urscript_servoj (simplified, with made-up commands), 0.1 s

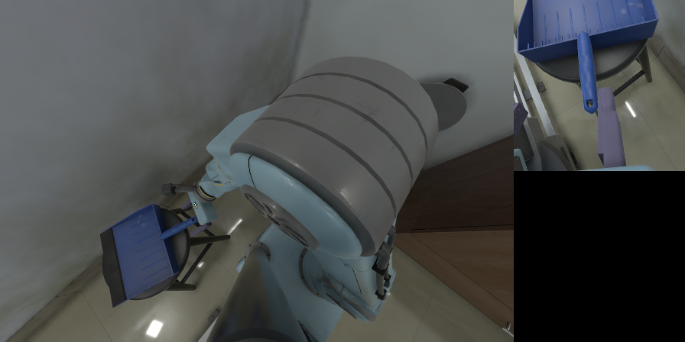R joints -94 28 -1 130 -70 -55 -138, -97 433 581, -73 28 -62, 36 93 0, 72. Torso joints 135. Camera -18 222 1096, 27 24 -93, 67 -74 0
servoj([-1.6322, 0.4866, -0.0229, 2.2770, -1.2291, -0.9547, -2.4036])
rq_move(0)
set_torso([0.135])

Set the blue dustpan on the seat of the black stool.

halt
